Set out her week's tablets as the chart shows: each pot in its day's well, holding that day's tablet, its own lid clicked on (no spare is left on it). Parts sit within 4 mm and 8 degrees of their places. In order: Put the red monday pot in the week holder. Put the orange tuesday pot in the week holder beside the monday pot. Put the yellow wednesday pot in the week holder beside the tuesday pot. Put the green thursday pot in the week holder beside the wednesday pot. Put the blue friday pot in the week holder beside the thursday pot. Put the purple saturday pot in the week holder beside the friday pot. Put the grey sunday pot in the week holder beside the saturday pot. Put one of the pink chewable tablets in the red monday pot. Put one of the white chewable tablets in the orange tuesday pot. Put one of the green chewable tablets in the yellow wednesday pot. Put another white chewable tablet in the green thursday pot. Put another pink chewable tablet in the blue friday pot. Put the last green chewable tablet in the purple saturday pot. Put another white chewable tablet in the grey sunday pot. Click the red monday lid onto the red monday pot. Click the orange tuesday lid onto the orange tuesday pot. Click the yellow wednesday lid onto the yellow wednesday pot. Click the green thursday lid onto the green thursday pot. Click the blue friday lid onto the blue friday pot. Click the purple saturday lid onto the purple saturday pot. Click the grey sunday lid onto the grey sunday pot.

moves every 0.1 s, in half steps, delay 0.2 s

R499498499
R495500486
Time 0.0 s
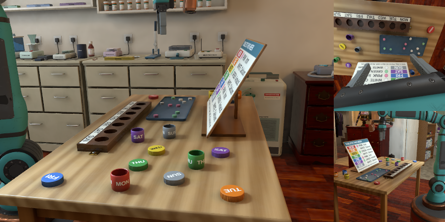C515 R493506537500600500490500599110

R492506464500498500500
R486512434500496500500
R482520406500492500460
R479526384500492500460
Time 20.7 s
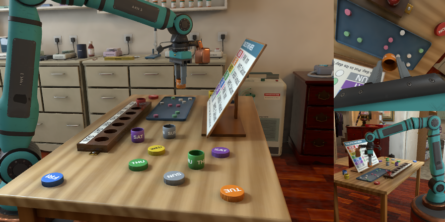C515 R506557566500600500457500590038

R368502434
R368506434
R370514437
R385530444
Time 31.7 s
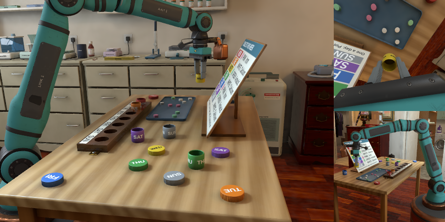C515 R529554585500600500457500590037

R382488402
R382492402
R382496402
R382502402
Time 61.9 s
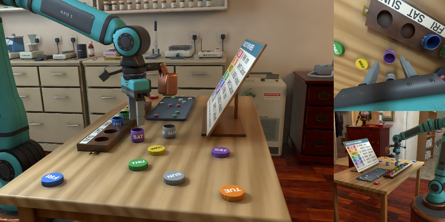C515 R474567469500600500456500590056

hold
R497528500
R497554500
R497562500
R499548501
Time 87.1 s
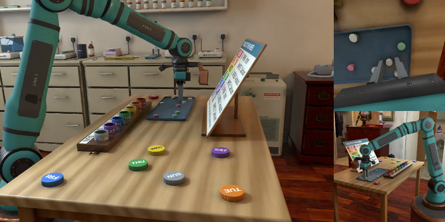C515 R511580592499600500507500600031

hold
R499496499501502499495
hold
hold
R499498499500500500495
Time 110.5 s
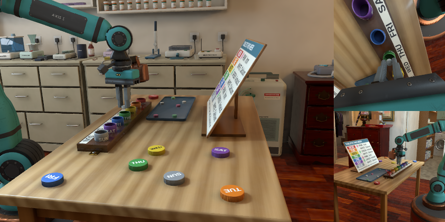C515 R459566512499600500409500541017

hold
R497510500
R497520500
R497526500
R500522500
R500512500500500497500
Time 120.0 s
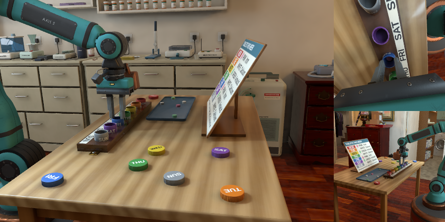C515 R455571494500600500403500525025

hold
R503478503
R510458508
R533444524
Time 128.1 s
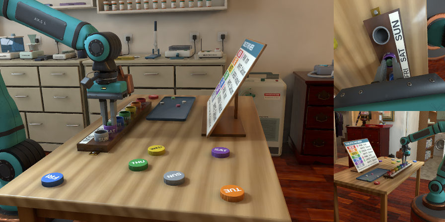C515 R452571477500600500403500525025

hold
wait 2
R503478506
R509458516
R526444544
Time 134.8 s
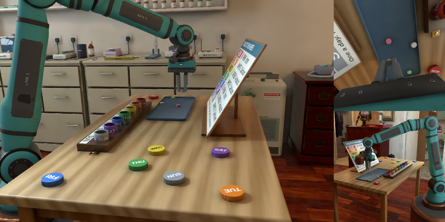C515 R511564572500600500403500524017

R431472376
R427478374
R427482374
R427484374
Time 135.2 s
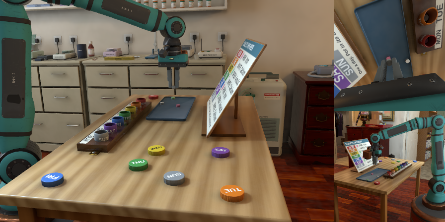C515 R500558554500600501403500525017

R429486373
R427490372
R427492372
R426494373
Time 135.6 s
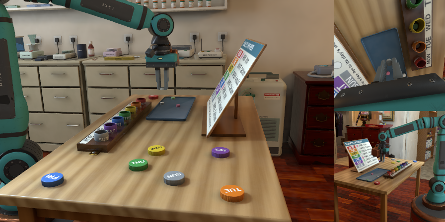C515 R490556534500600501403500524017

R427498374
R427500374
R429504373
R429506373
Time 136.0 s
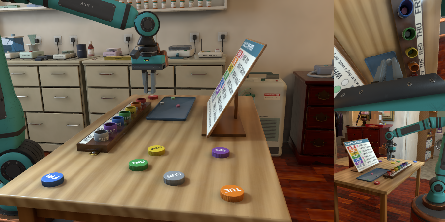C515 R478556514500600501403500524017

R427508374
R427510374
R427514374
R429516373
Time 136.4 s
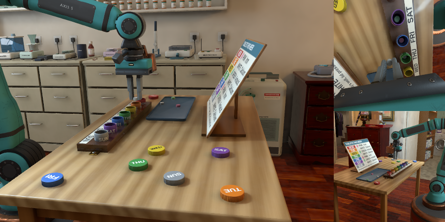C515 R468557495500600501403500524017

R429520373
R429522376
R434524385
R440526398
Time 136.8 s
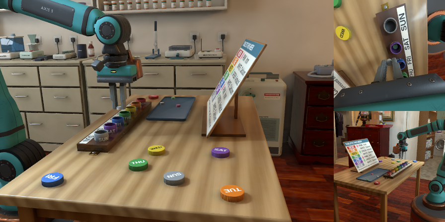C515 R457560475501600501403500524017

R455528423
R469528447
R485520471
hold
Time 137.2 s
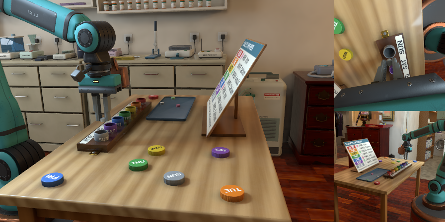C515 R449564461500600501403500525017

hold
hold
R497498500
hold
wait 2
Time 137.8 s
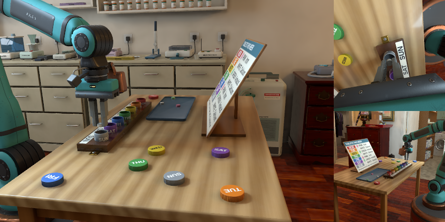C515 R448566460500600500403500525017

R499498501
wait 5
R499510501
R499522501
R499528501
R499524501
hold
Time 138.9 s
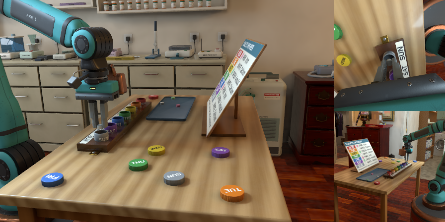C515 R448569460500600500403500525017

hold
hold
hold
R497498500500500500510
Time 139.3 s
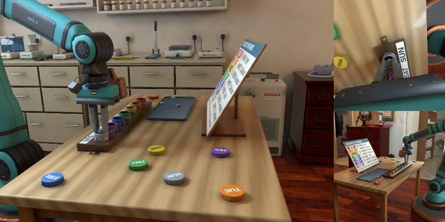C515 R448571460500600500403500525017

R497498500500500500508
hold
hold
hold
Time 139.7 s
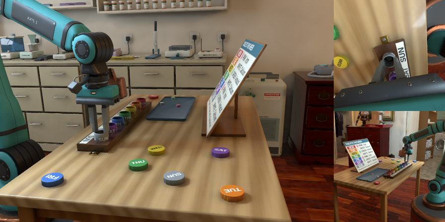C515 R448571460500600500403500525025

hold
R501480510
R503462524
R511448554
R517446584500500500535
R522456612
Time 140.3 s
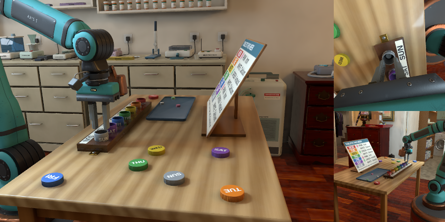C515 R449567463500600500403500525025

R526466630
R528474639
R529478643
R529482643
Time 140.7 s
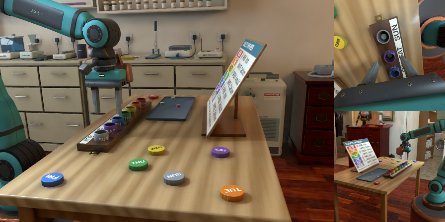C515 R453561481500600499403500525060

R528484645
R529486643
R528488645
R529490643
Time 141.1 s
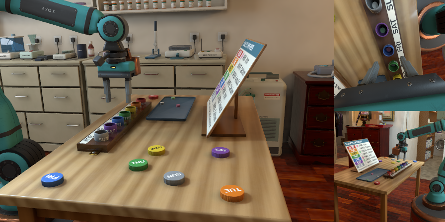C515 R457558504500600499403500525060

R528490645
R528494645
R529496646
R529498646
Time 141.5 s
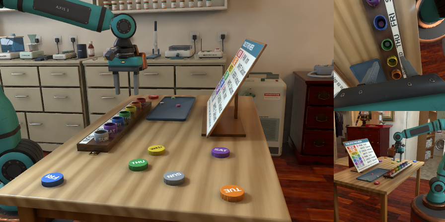C515 R461557523500600499403500525060

R531500645
R529502646
R528506645
R529508646
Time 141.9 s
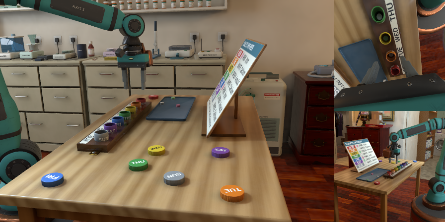C515 R466557548500600499403500525060

R529510643
R531510645
R529512643
R529516643
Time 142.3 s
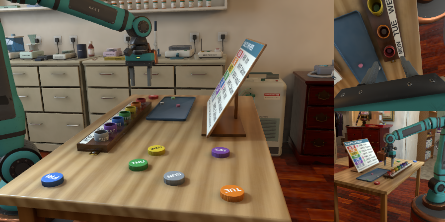C515 R471558571500600499403500525060

R529518643
R529522643
R528530639
R525544620
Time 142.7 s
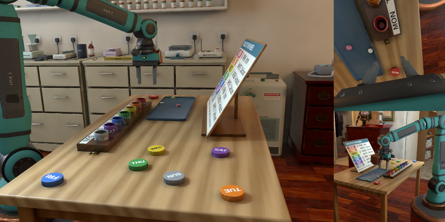C515 R476561593500600499403500525060

R520556597
R514558563
R507550537
R503534516
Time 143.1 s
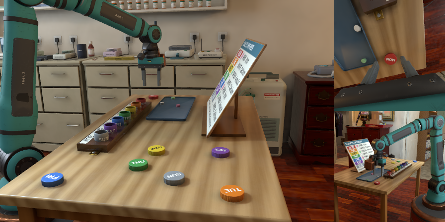C515 R479568610500600499403500525060

R500520506
R500510500
hold
hold
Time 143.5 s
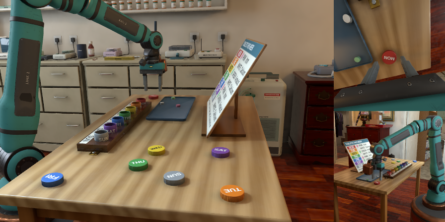C515 R480573612500600500403500525060

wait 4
R497496497
hold
hold
R499520496
R499542496
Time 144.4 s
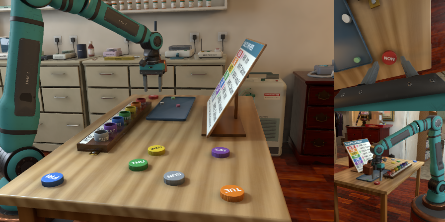C515 R480573612500600500403500525060

R500550497
R499540499
hold
hold
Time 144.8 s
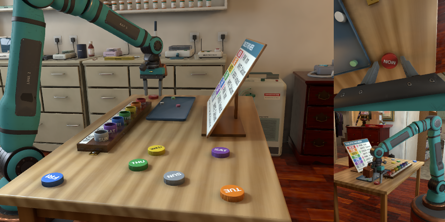C515 R480580612500600500403500525060

R499500499
hold
hold
R499498499500500500460
R499498499500500500460
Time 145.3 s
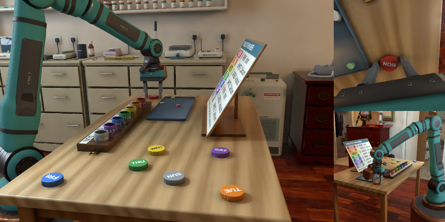C515 R480581612500600500403500525060

R499498499500500500460
R499498499500500500490
R499498499500500500490
R499498499500500500490
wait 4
R499478499
R497454497
R497420494
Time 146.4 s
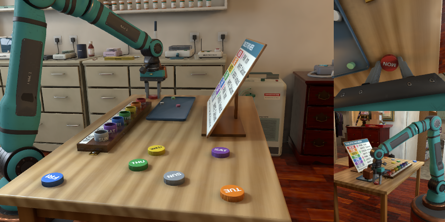C515 R480581612500600500403500525045

R494400484
R491396460
R484406434
R478428404
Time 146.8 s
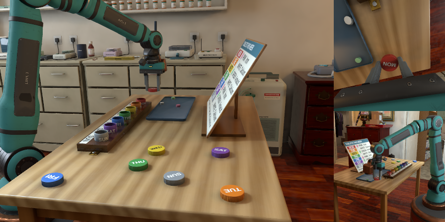C515 R479568610500600500403500525045

R472448385
R470466374
R469478369
R469488367
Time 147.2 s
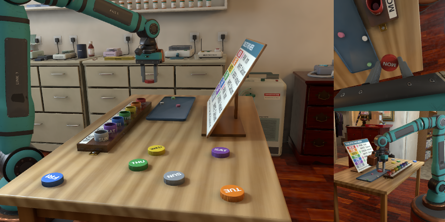C515 R476559594500600501403500525045

R467496368
R471502375
R473510390
R480518418
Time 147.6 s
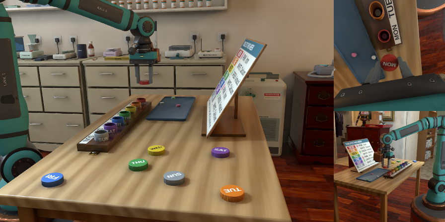C515 R471558574500600501403499525045

R487522447
R493518474
hold
hold
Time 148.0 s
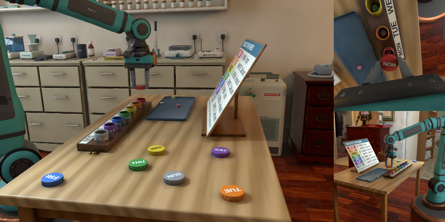C515 R469561563500600500403500525045

hold
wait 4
R499520499
R499542499
R499554499
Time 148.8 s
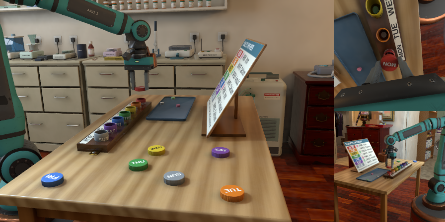C515 R469562563500600500403500525045

R499548499
R499536499
R499528499
R499526499
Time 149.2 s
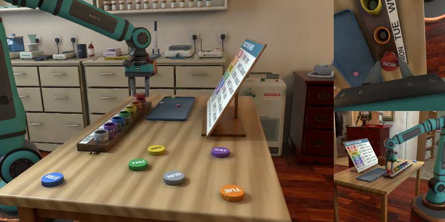C515 R469570563500600500403500525045

R499524499
R499522499
R499518499
R499518499
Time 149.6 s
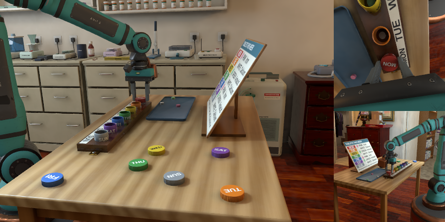C515 R469573563500600500403500525045

R499516499
R499510499
R499502499
R499500499
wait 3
R497500500499500499510
hold
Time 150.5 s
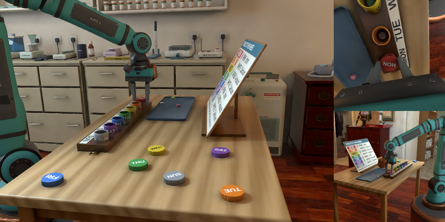C515 R469573563500600500403500525045

hold
R499498499501500499500
hold
hold
